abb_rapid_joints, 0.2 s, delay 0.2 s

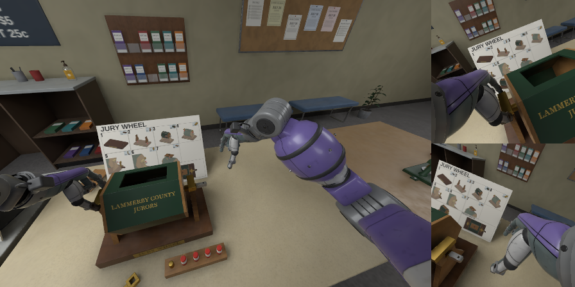R joints 68 41 -29 116 -132 89 -133, 532 -154 1021, 0 26 -97, 100 2 0, 48, tips 15 4 125, 15 91 125, 6 44 74, -10 41 66. L joints 47 49 -11 123 52 -85 41, 485 227 993, 0 -27 -96, -100 -1 0, 30, tips 15 -17 124, 15 -80 125, 6 -45 63, -10 -43 56. Torso joints 446. Base. Head -15 35. Camera 165 -22 1348, 79 -21 -57, -25 -97 0
T_ROB_R: MoveAbsJ [67.6,40.9,-29.0,115.5,-131.5,88.5,-133.3], vmax, fine, tool0;
T_ROB_R: g_MoveTo 48.2;
T_ROB_R: Set_thumb [15.1,4.0,124.8];
T_ROB_R: Set_index [15.1,90.7,125.4];
T_ROB_R: Set_middle [6.2,43.7,74.0];
T_ROB_R: Set_ring [-10.2,40.5,65.9];
T_ROB_L: MoveAbsJ [47.3,49.3,-10.9,123.3,52.3,-84.6,40.8], vmax, fine, tool0;
T_ROB_L: g_MoveTo 30.0;
T_ROB_L: Set_thumb [15.4,-17.3,124.1];
T_ROB_L: Set_index [15.4,-79.9,124.5];
T_ROB_L: Set_middle [6.3,-44.6,62.8];
T_ROB_L: Set_ring [-10.1,-42.7,56.0];
Set_torso [446.4];
Set_base [0.0,0.0,0.0];
Set_head [-14.6,35.1];

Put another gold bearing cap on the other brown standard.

T_ROB_R: g_MoveTo 48.0;
T_ROB_R: Set_thumb [15.3,3.8,124.8];
T_ROB_R: Set_index [15.0,90.6,125.4];
T_ROB_R: Set_middle [6.3,43.7,74.1];
T_ROB_R: Set_ring [-10.2,40.6,65.4];
T_ROB_L: MoveAbsJ [45.3,49.4,-10.2,122.7,53.0,-82.5,39.6], vmax, fine, tool0;
T_ROB_L: g_MoveTo 15.0;
T_ROB_L: Set_thumb [20.6,-62.6,107.0];
T_ROB_L: Set_index [22.4,-27.4,101.8];
T_ROB_L: Set_ring [-10.1,-42.7,55.9];
